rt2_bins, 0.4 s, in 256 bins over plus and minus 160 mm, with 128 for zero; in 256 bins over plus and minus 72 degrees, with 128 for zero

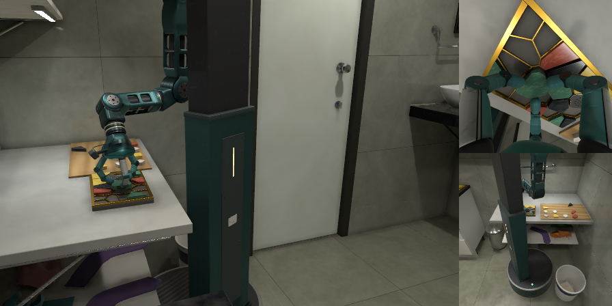R 37 291 41, 0 0 -100, 93 -36 0, 41, tips 0 -29 138, 25 14 137, -24 14 137. Base. Camera -887 925 470, 59 -75 -29, -78 -62 1

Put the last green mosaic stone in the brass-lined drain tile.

0 128 127 121 129 128 127 210 128 128 128 128 128 128 128 128 128 128 128 128
